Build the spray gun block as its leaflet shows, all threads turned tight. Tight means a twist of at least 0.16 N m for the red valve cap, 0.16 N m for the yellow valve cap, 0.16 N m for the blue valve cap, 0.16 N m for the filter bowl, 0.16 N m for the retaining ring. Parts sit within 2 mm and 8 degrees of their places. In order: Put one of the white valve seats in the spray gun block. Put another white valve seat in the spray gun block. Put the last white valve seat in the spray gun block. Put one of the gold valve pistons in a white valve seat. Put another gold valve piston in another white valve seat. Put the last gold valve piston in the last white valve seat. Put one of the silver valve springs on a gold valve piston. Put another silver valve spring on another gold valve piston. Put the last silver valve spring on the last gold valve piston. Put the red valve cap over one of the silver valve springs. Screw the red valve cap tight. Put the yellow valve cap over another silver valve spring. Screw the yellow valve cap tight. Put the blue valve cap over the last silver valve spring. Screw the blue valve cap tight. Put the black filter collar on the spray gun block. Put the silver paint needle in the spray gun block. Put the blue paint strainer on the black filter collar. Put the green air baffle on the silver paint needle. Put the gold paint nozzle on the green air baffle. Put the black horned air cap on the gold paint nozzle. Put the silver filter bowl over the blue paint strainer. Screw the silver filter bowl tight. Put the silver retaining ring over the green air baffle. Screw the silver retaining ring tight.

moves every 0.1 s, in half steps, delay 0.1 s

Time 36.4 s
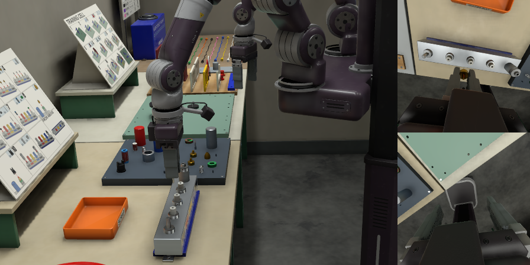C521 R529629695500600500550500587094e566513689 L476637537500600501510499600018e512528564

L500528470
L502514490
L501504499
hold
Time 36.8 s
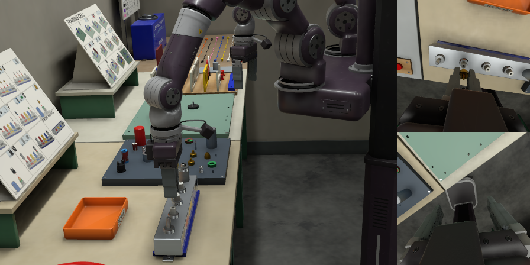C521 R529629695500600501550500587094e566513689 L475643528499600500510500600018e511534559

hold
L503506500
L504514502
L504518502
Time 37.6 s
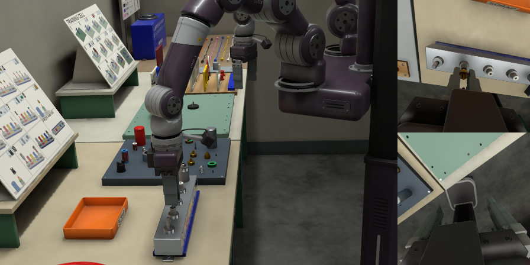C521 R529629695500600501550500587094e566513689 L475649528500600500510500600018e509538557

L503514503
hold
L503500500
hold
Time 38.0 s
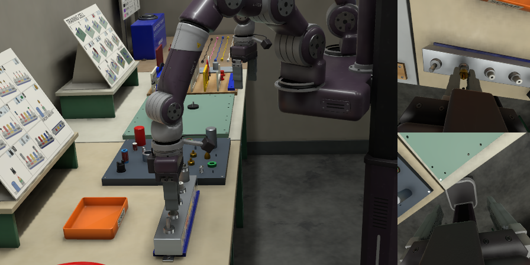C521 R529629695500600501550500587094e566513689 L475651529499600500510500600018e508539557

hold
L501500501500500500513
hold
hold
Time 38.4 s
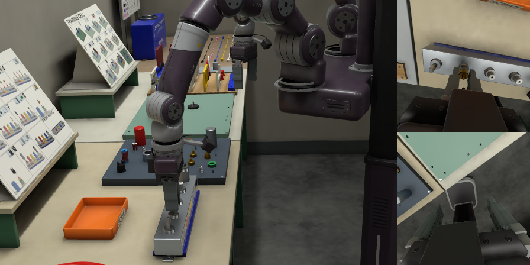C521 R529629695500600501550500587094e566513689 L475651529499600500510500600031e508539557

hold
hold
hold
L503484500
L503466500
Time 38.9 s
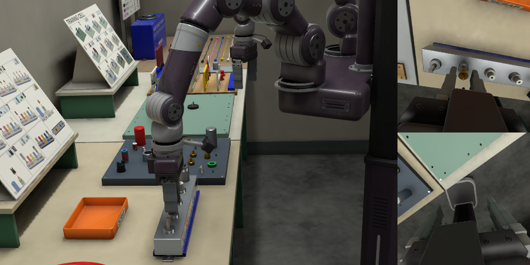C521 R529629695500600501550500587094e566513689 L475651529499600500510500600031e508539557

L503442506
L503430516500500500505
L508438544
L510456577
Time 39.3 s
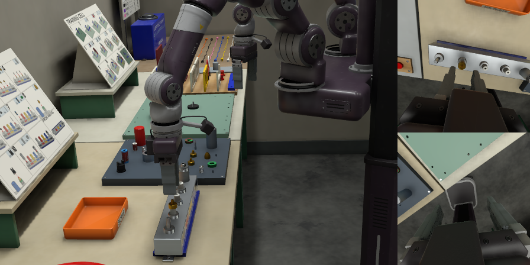C521 R529629695500600501550500587094e566513689 L475639531499600499510501600036e512532560

L511476595
L511492605
L514504608
L513510607
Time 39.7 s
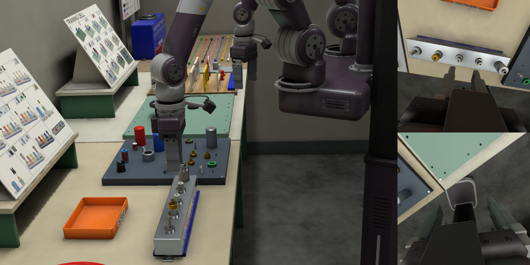C521 R529629695500600501550500587094e566513689 L477635551499600499509501600036e514523572

L513514607
L513518607
L513522607
L514524606
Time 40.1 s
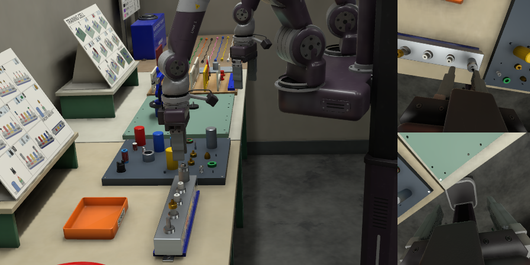C521 R529629695500600501550500587094e566513689 L479639573499600499509501600036e512521583

L514526606
L513528604
L514532603
L513534601
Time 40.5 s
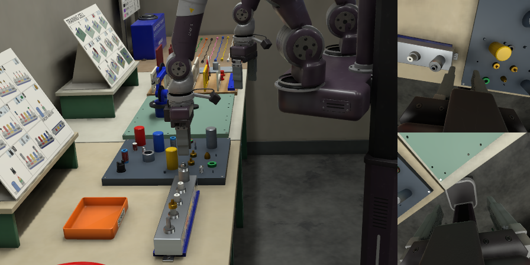C521 R529629695500600501550500587094e566513689 L481645595499600499509501600036e509523596

L513538598
L511538587
L511532563
L507524537
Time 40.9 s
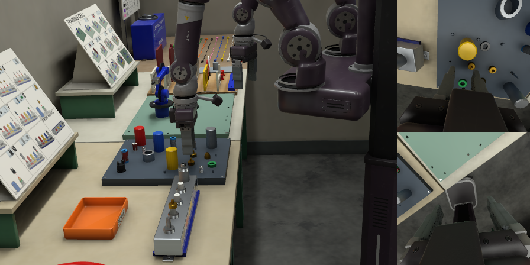C521 R529629695500600501550500587094e566513689 L483653614499600499509501600036e505529609

L505514517
hold
hold
hold
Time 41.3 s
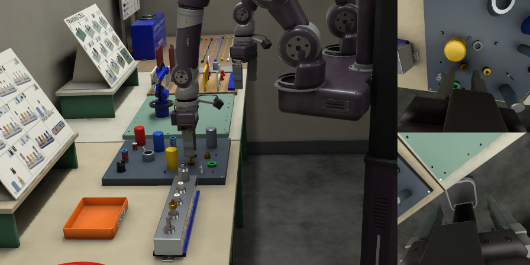C521 R529629695500600501550500587094e566513689 L483656618499600500509500600036e503532613

L501510501
L503522503
L504530502
L504530499
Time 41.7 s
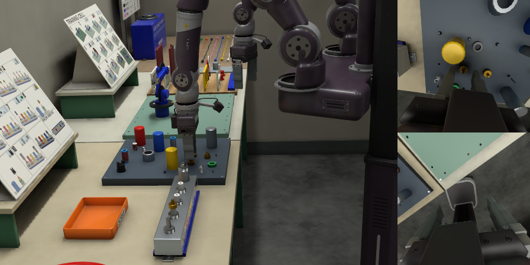C521 R529629695500600500550500587094e566513689 L483659618500600500509500600036e502534614

L503524500
L503516500
hold
hold
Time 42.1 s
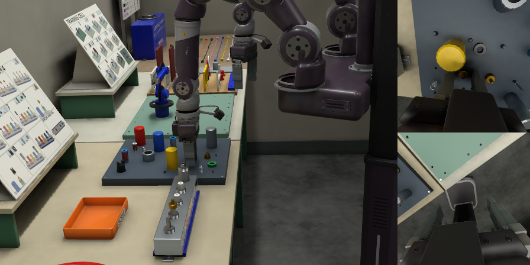C521 R529629695500600500550500587094e566513689 L483664618500600500510500600036e499539614

hold
L503498500500500500464
hold
hold
hold
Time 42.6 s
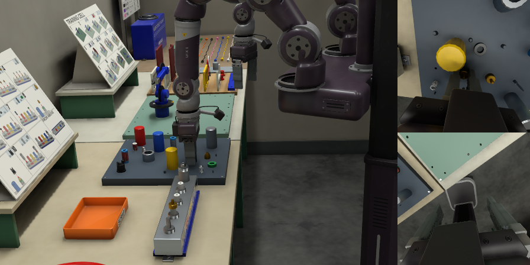C521 R529629695500600500550500587094e566513689 L483664618500600500510500600018e499539614

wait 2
L500482500
L501462499
L501434489
L499414474
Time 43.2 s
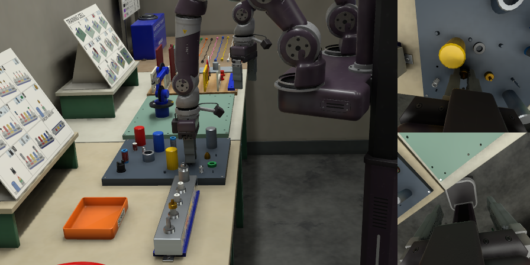C521 R529629695500600500550500587094e566513689 L483660618499600500510500600018e501536614

L498414448
L496428423
L494446403
L491462395
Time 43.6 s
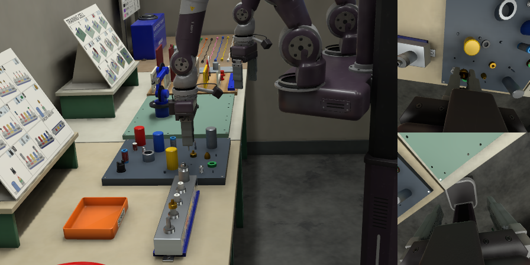C521 R529629695500600500550500587094e566513689 L482644608499600501510499600018e510522605

L490474390
L493482391
L494490389
L493496388
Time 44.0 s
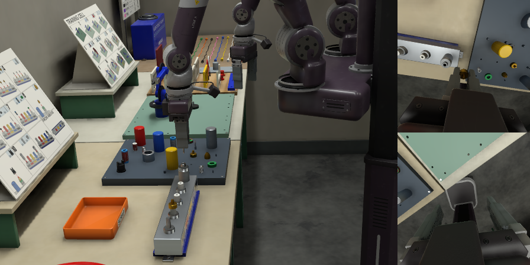C521 R528629695500600500550500587094e566513689 L480638585499600501510499600018e513519591

L493502385
L495506386
L494512392
L494518401
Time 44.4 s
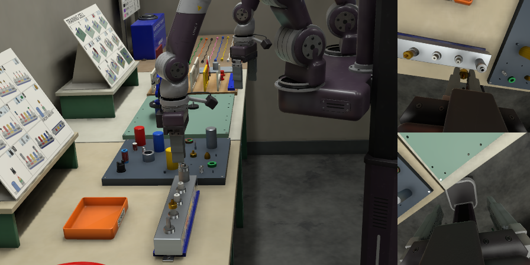C521 R529629695500600500550500587094e566513689 L478638561499600501510499600018e513522577

L497520428
L500520455
L501512480
hold
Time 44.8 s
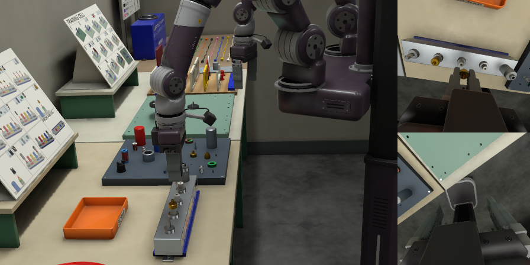C521 R529629695500600501550500587094e566513689 L477642545500600500510500600018e511528568

L503498500
hold
hold
L503506500
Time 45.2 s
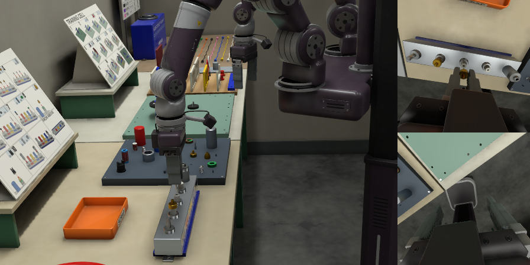C521 R529629695500600500550500587094e566513689 L477643544499600500510500600018e511529567

L503516500
L504520502
L503518500
L503516500
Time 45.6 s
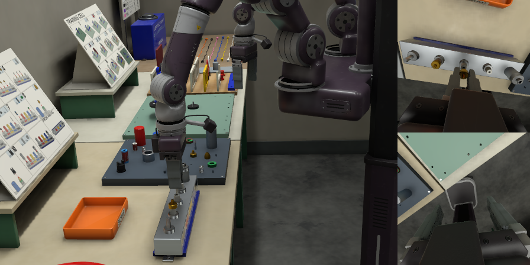C521 R529629695500600501550500587094e566513689 L477646544500600500510500600018e509531566

L503516500
L501514501
L501512501
L504508502
